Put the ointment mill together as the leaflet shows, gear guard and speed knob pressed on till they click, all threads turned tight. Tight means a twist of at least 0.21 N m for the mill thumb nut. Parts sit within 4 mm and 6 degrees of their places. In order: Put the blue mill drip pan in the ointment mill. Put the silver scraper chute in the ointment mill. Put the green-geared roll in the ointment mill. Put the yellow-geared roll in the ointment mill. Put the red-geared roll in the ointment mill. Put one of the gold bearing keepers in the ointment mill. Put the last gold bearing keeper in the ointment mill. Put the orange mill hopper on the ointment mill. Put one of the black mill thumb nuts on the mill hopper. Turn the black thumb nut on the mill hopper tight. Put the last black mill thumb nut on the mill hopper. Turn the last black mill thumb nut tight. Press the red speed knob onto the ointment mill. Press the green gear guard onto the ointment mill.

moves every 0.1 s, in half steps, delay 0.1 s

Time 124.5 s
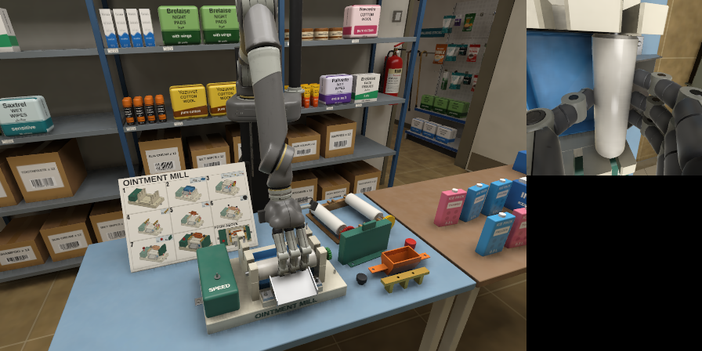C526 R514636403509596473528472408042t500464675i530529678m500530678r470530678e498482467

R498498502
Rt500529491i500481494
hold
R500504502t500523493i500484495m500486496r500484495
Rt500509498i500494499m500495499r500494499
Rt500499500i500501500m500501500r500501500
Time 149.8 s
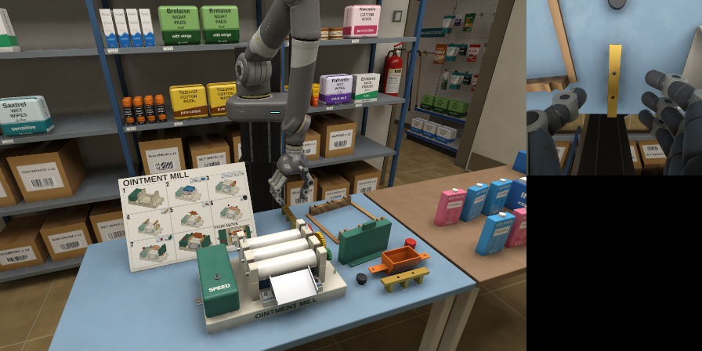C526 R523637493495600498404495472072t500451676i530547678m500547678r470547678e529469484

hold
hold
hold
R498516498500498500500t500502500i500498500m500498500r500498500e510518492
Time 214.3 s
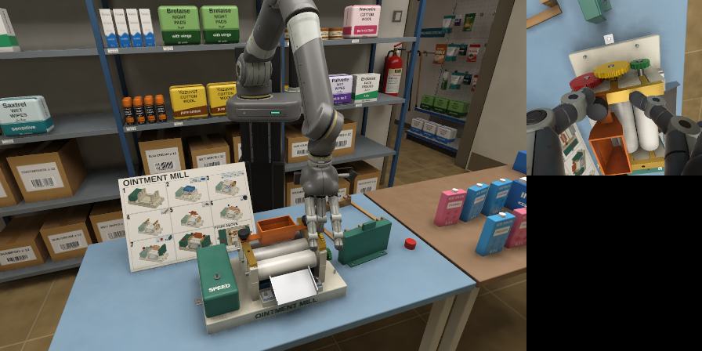C526 R536617420499600500503500400044t500462677i530624657m500530678r470624658e519470478

R472500458t500508499r500501499
R452500470t500508499r500502498
R442500494t500505499
R450502518t500499500
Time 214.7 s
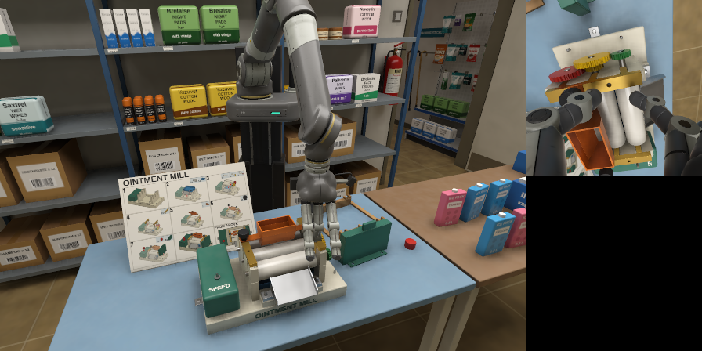C526 R528617414499600500503500400033t500473675i530624657m500530678r470623659e515472476

R472502536
R490500544t500496501
R510500544t500493502
R526502540t500491502
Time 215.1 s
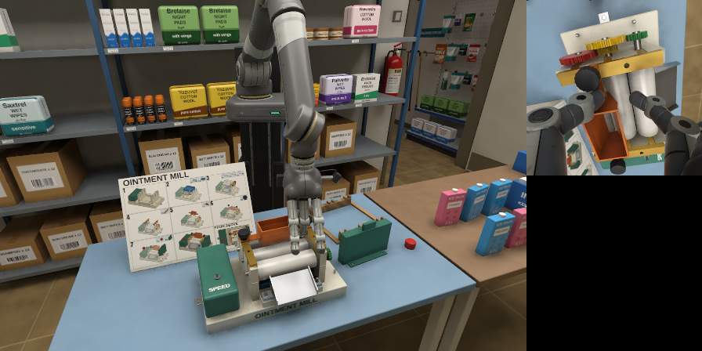C526 R524617422499600500504500400033t500474674i530624657m500530678r470623659e512468478

R544500526t500491502
R554502508t500494501
R550502484t500498500
R532500468
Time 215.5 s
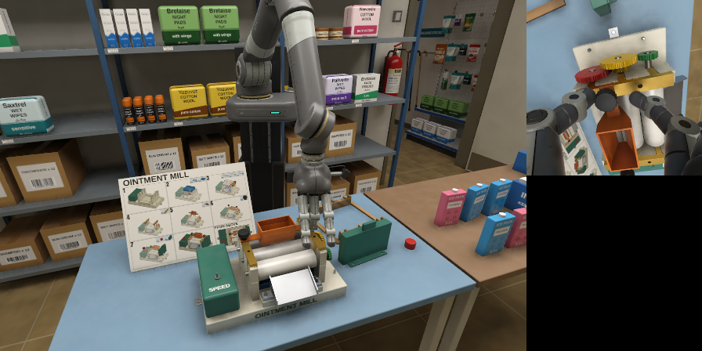C526 R534617424499600500504500400044t500463677i530624657m500530678r470623659e518468480

R512500458t500502500
R496500454t500505499
R474500456t500508499
R454500468t500509499
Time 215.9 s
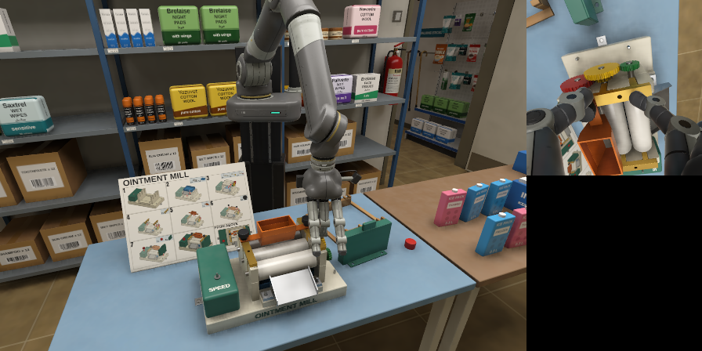C526 R536617416500600500503500400044t500463676i530624657m500530678r470623659e518472477

R438500490t500507499
R440502518
R466502536
R492500544t500497501
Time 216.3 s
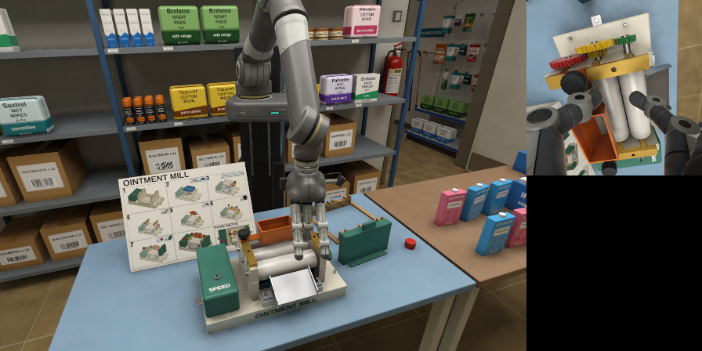C526 R524617417500600500503500400034t500472675i530624657m500530678r470623659e512470476

R510500546500500500500t500495501
R524502542t500493501
R544500528t500492502
R558500510t500494501
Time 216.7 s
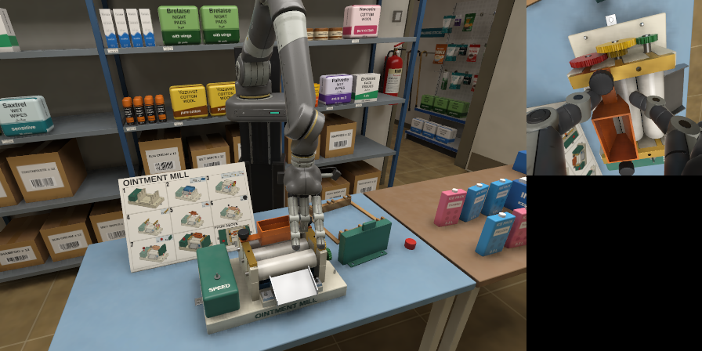C526 R527617425500600500504500400041t500466676i530624657m500530678r470623659e514467480

R550502486
R532502468t500501500
R512500458t500502500
R496498454t500504499
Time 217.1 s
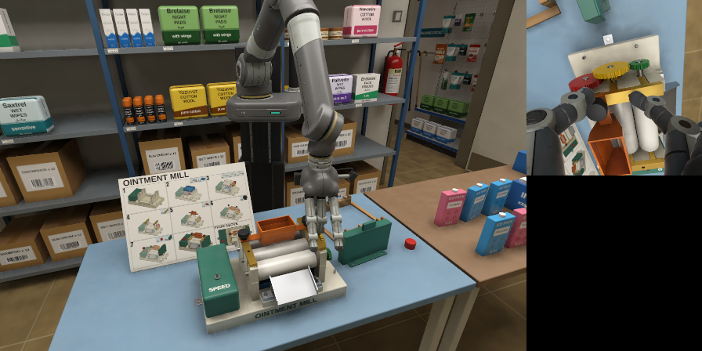C526 R536618420500600500503500400046t500461677i530624657m500530678r470623659e519471478

R476498458t500507499
R454500468t500508499
R438500490t500507499
R442502516
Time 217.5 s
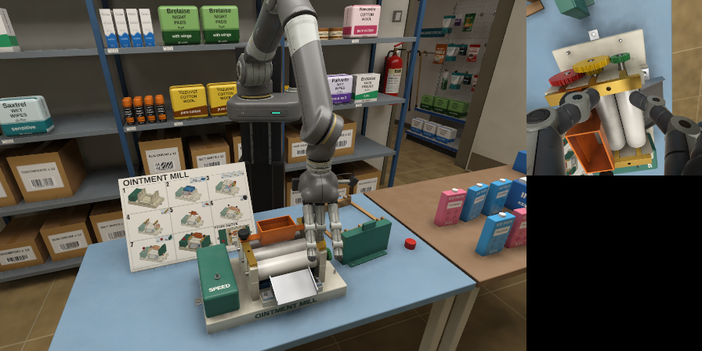C526 R529617413500600500502500400035t500472675i530624657m500530678r470623659e515472476

R466502536t500498500
R488500546t500497500
R508500546t500495501
R526502544t500493502
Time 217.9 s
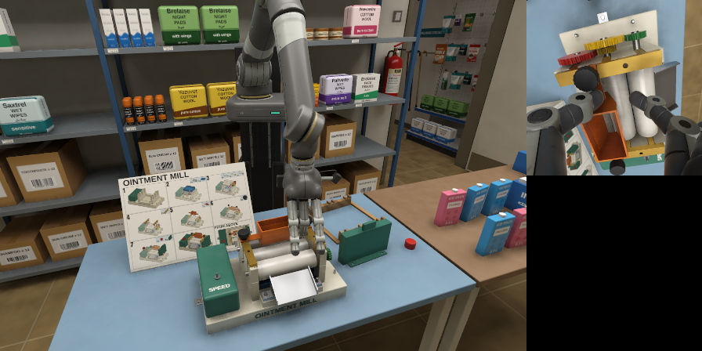C526 R524617421500600499503499400033t500473674i530624657m500530678r470623659e512468478

R542502530t500492502
R556502510t500494501
R556502488
R536500480500494500500
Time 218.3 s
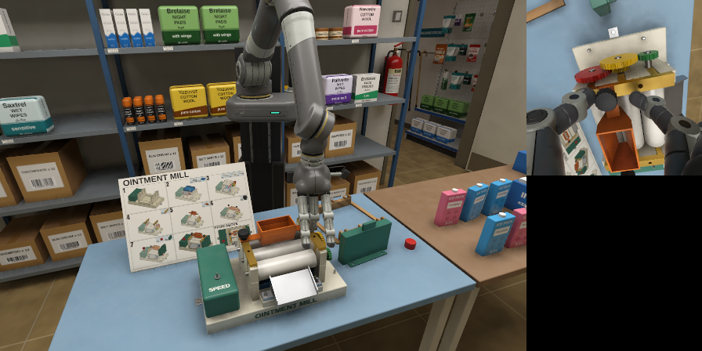C526 R534618424500600500503500400043t500464676i530624657m500530678r470623659e518468480

R492492504500454500500t500502500
R458486534500412500500t500503500
R460480528500394498500
R484480512502392498500t500504500e452484500
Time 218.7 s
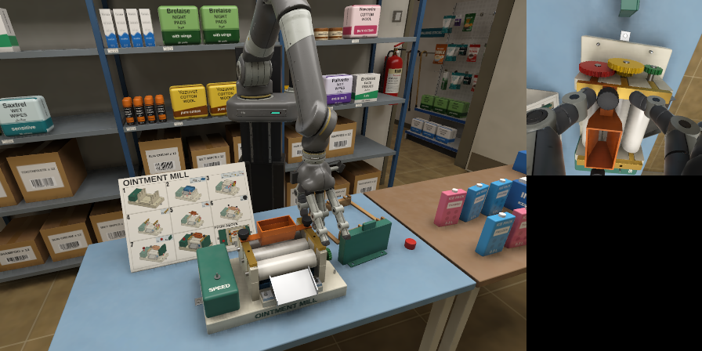C526 R530615428500600499556500417041t500465676i530624657m500530678r470623659e509465480

R498488500500392500500e464494496
R504494500500392502500t500501500e460502492
R500496502500392502500
R496498500502394500500
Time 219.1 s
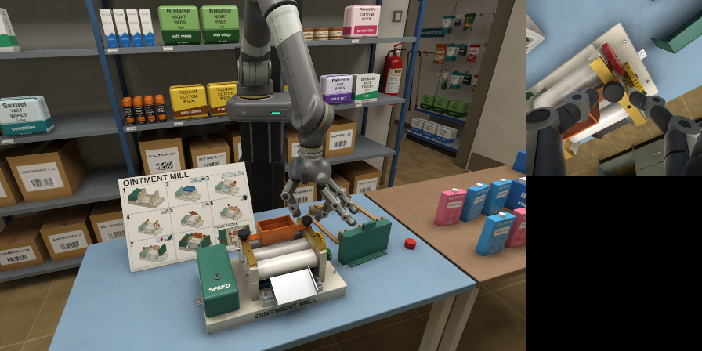C526 R530613428500600499599500487039t500467676i530624657m500530678r470623658e500464479

R498500500502394500500
R502500498500394500500
R500500500500394500500
R500500500500392500500
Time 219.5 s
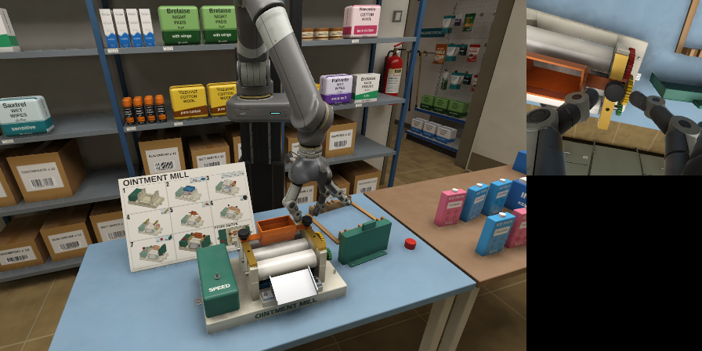C526 R530613428500600500576501565039t500467676i530624657m500530678r470623658e491467476

R500506500500392500500
R500510500500394500500
R500516500502394500500
R502520500500400500500
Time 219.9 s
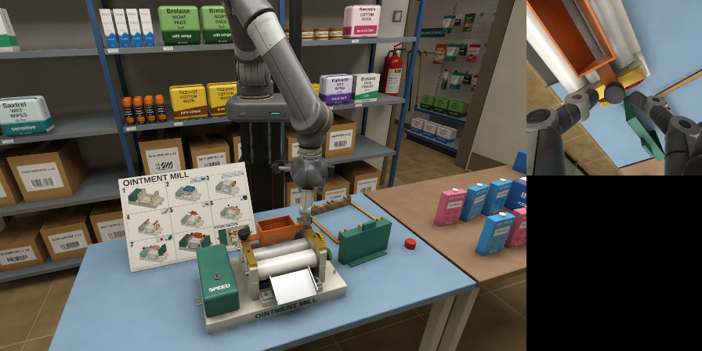C526 R530615428500600500502500600039t500467676i530624657m500530678r470623658e484471473

R502516500500440500500
R500506502500482500500
hold
R500498500
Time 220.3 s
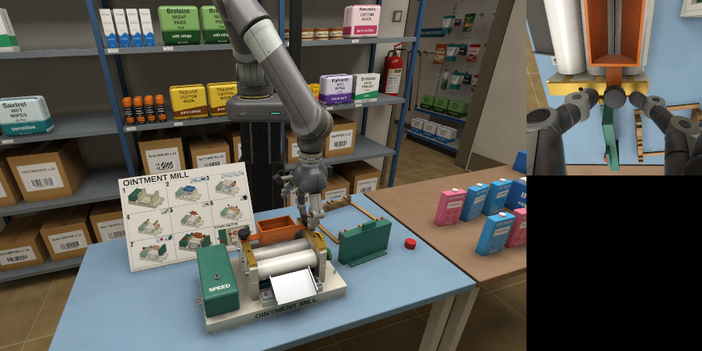C526 R530617428500600500475500597039t500467676i530624657m500530678r470623658e482474472

Rt500505500m500495500r500502498
R500500500500502500500t500506500m500489500
R500500502500504500500t500506500m500494500
R500500500500504500500t500506500m500494500r500502498
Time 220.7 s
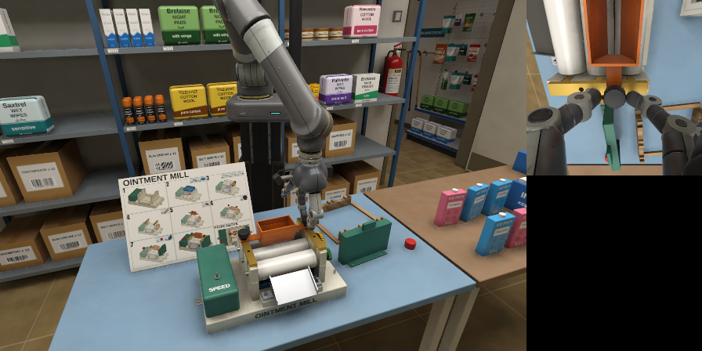C526 R530617428500600500477500597028t500472676i530624657m500524679r470622659e482473472

R500500498500504500500t500502499m500497499
R500500500500504500500t500508497i500497503m500485495r500501499
R500500500500512500500t500515494i500493506m500474489r500497502
R500500500500548500500t500521492i500493506m500467485r500494505
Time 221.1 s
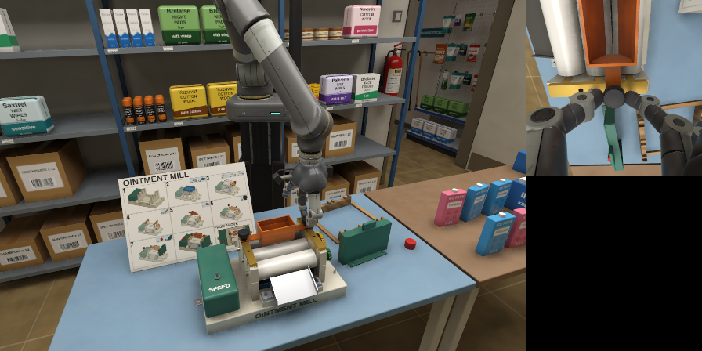C526 R530617428500600500482500598024t500475676i530622660m500522678r470620661e483473472

R500498500500586500500i500492506r500492506
R500498500500602500500i500492506m500468485r500494504
R500498500498604500500t500520492i500492506r500496503
R500498500498604500500i500492505r500499500
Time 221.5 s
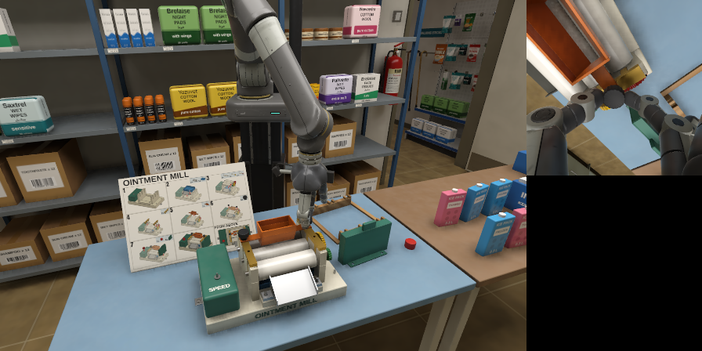C526 R530617428500600500552500585023t500475676i530612667m500522678r470607671e489470474

R500498500500606500500i500492505
R500498500500604500500i500492505r500501499e542486510
R500498500500602500500i500492504r500495503
R500498500500604500500r500493504
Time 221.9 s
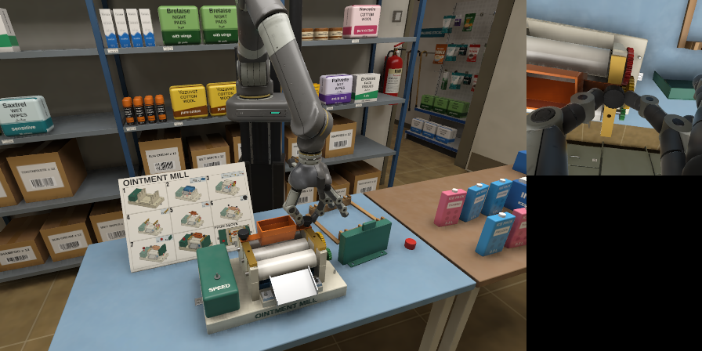C526 R530617428500600500598500520023t500475675i530602673m500522678r470607670e498468475

R500498500500604500500
R500498500500604500500i500496502r500496502
R500498502500604500500i500496502r500496502
R500498502500602500500
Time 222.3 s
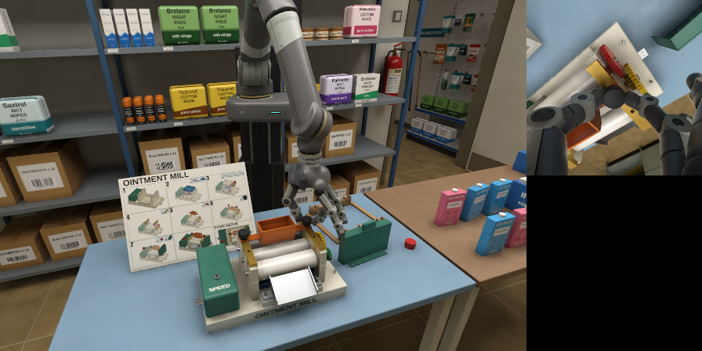C526 R530617428500600500582500442023t500475675i530597676m500522678r470600674e506466478

R500498502500604500500
R500498502500604502500
R500498502500602502500r500498501
R500498502500604500500
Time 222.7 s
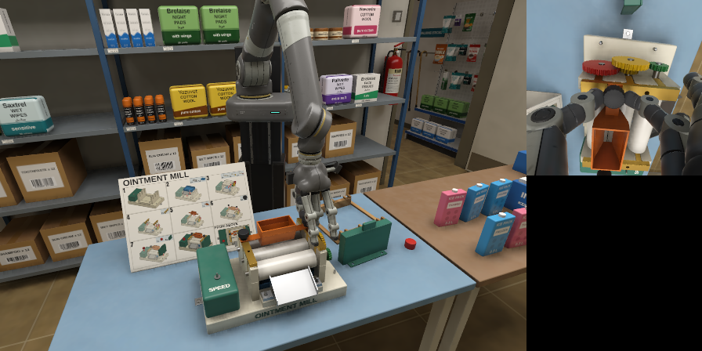C526 R530617428500600500515500401023t500475675i530595676m500522678r470598675e515466480

R500496500500596500500
R502496500500558500500
R502498500498518500500
hold
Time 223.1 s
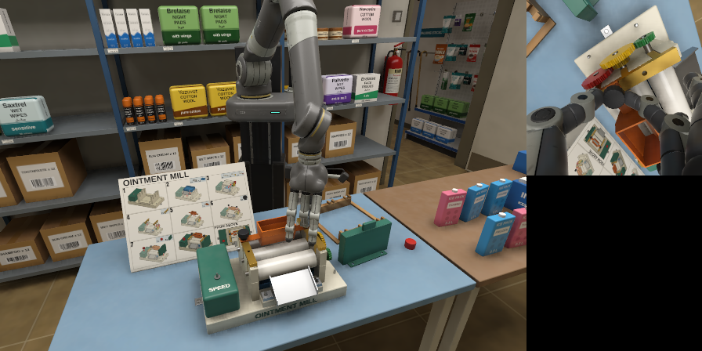C526 R530617428500600500468500405023t500475675i530595676m500522678r470597676e520466482

R502496500500498500500
hold
Rt500515495m500475490
Rt500505498m500491497
Rt500499500m500501500
R500496500t500498500m500502500
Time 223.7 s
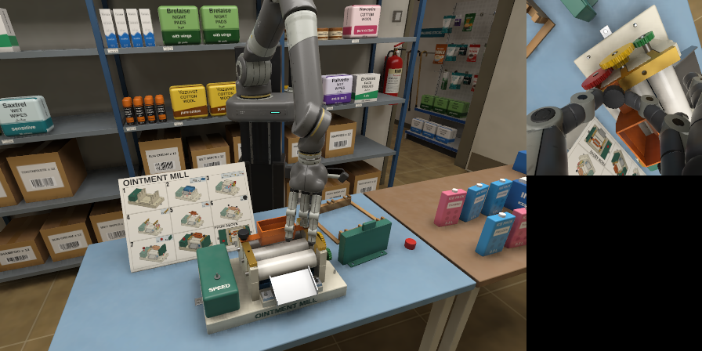C526 R530617428500600500468500405024t500474676i530595676m500522678r470597676e520466482

R500496500500492500500t500497500m500503500
R500498500500454500500t500496500m500503500
R498500502500414500500t500494500i500514492m500506500r500513492
R496496500500396500500t500496500i500519489r500517490
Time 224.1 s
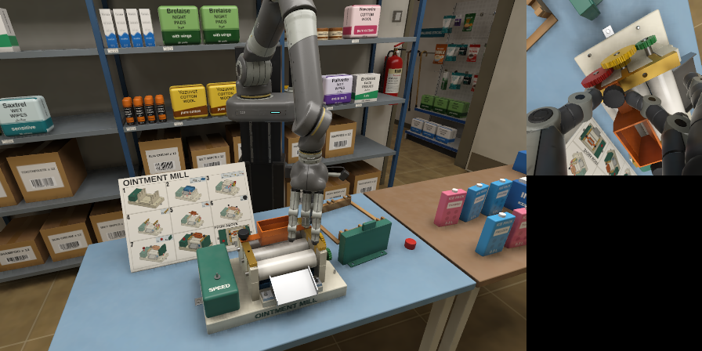C526 R530617428500600499493499400032t500471676i530595676m500526678r470597676e516465481

R498490500502394500500i500523486r500516490
R500484500502394500500i500516488r500515489
R500482500500394500500i500510492r500511491
R500488500500396500500i500506495r500509493
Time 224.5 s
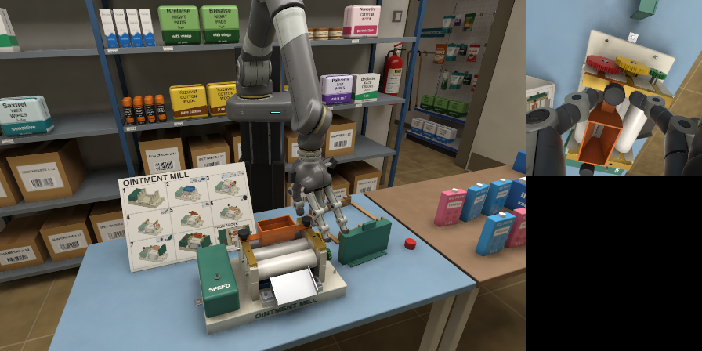C526 R530614428500600500569500427039t500468676i530620661m500530678r470618663e506464480

R500494502500396500500
R500500500500396500500
R500500500500396500500
R498500500500396500500e470508492
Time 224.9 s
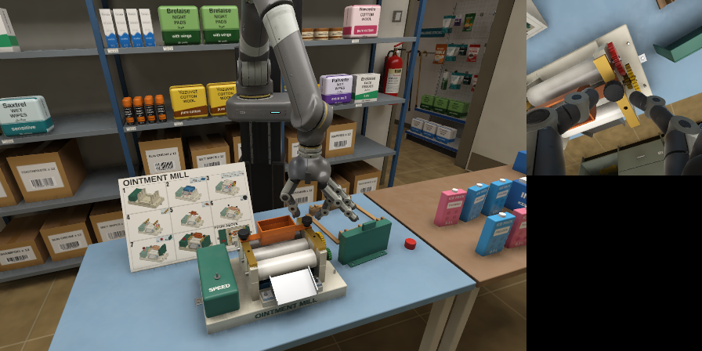C526 R530613428500600500600500501039t500467676i530625657m500531678r470625657e497465478

R498500500500396500500
R500500500500394502500
R500500500500396502500
R500506500500396500500
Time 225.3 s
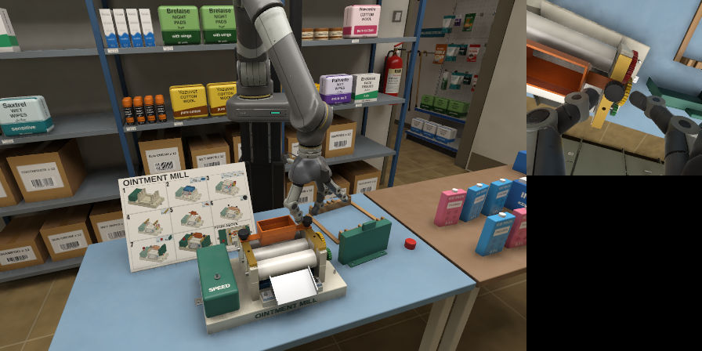C526 R530613428499600499567501574039t500467676i530625657m500531678r470625657e490467476

R500510500502396500500
R502516500502396500500
R502520500500402500500
R500514500500440500500
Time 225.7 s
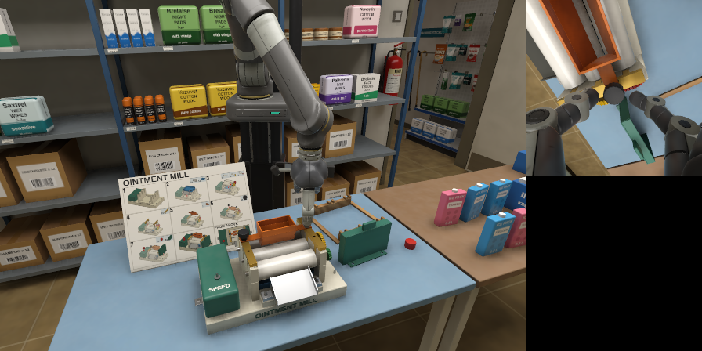C526 R530616428499600500493500600039t500467676i530625657m500531678r470625657e483472472

hold
hold
hold
Rt500508500m500494500
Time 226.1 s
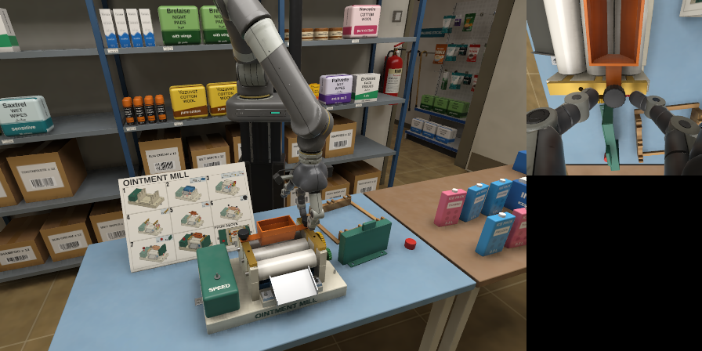C526 R530617428499600500476500597039t500467676i530625657m500531678r470625657e483473472

R500500500500504500500t500511500
Rt500505500m500494500
R500500500500504500500t500505500m500494500
R500500502500506500500t500504499m500494498
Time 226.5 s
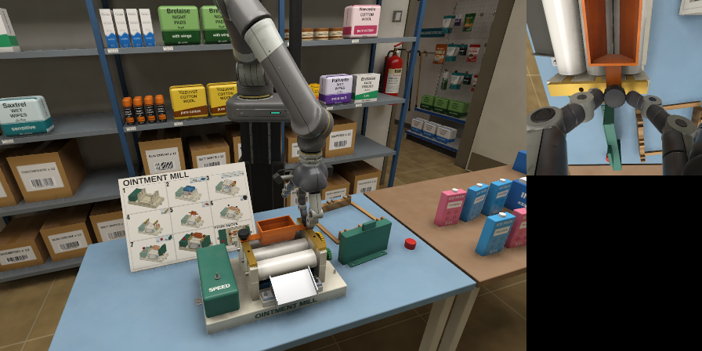C526 R530617428499600500478500597027t500474676i530625657m500525679r470625657e483473472

R500500502500512500500t500512496i500496503m500483494r500497503
R500500502500548500500t500519492i500493506m500472487r500493506
R500500500500586500500t500522491i500493506m500469486r500491507
R500500500500602500500t500522491i500492506r500492506
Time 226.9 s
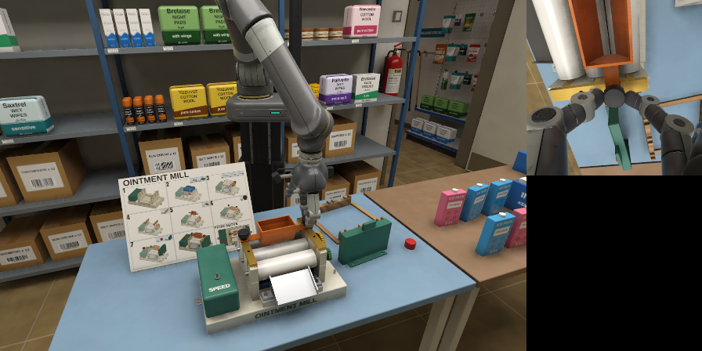C526 R530617428499600500505500600023t500476676i530620661m500522678r470620661e486472473

R500498502498606500500i500492506r500492506
R500498502498604500500i500492506r500492505
R500498502500604500500i500492505r500492505
R500498502500606500500i500492505r500492505
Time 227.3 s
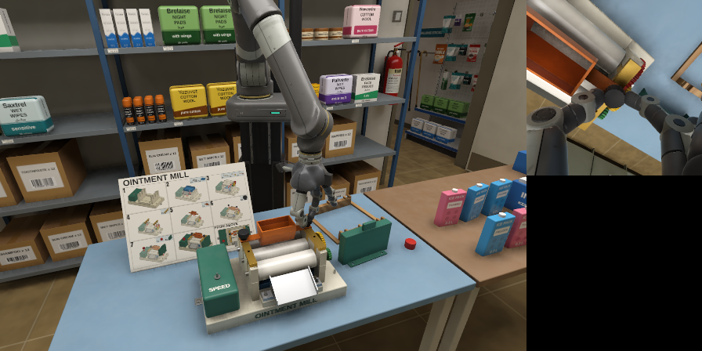C526 R530617428500600500575501566023t500476675i530611668m500522678r470609669e494469475

R500498502500606500500i500494504r500492505
R502498500500606500500i500493504r500492504
R502498500500602500500i500496502
R500500500500472500500
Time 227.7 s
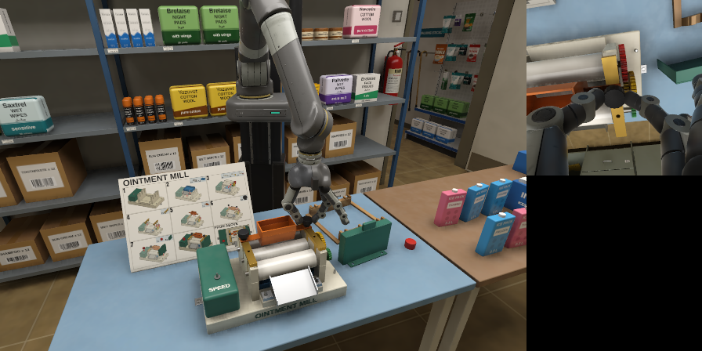C526 R530617427500600500600500491023t500476675i530602674m500522677r470599674e501467477

Ri500498501r500496502
hold
hold
hold
